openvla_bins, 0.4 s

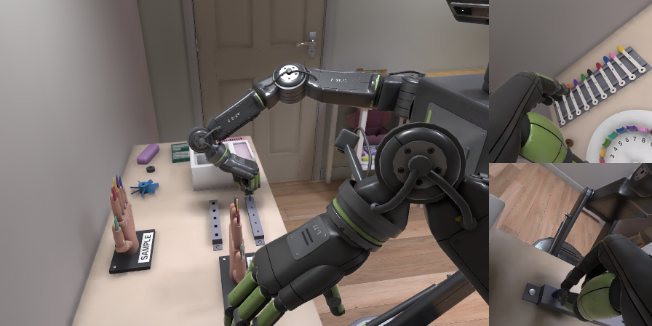R 14 84 1024, 16 86 48, 99 -13 -10, 0, tips 15 40 124, 17 53 125, 7 44 71, -10 40 63, -21 39 57. L 49 172 393, 3 88 48, 99 -9 10, 96, tips 15 12 123, 21 -106 124, 4 -106 125, -13 -107 122, -28 -104 102. Base. Camera 609, -3 -88 -47

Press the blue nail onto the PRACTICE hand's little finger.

126 97 110 127 90 107 0 128 128 128 128 128 128 128 128 125 128 128 125 128 129 125 128 128 128 128 128 128 255 128 128 128 128 128 128 128 128 128 128 128 128 128 128 128 128 128 128
